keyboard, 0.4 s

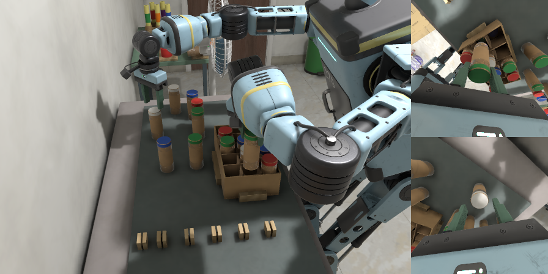R -198 594 1050, -1 100 0, -77 -1 64, 58. L 110 544 760, 14 97 18, -77 -1 64, 43. Base. Camera 752, -2 58 81, 100 3 0

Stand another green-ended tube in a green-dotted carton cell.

R> a1 f34 L> a1 f29 x5
